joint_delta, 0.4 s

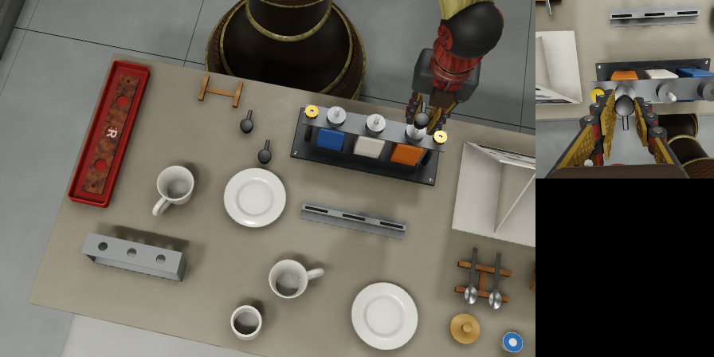R joints -55 25 27 77 0 50 33, 402 534 201, 0 0 -100, 38 -93 0, 26. Torso joints 255. Camera 965 582 1221, -29 -19 -94, -57 82 0

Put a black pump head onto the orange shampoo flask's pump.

R500504505501500489500495
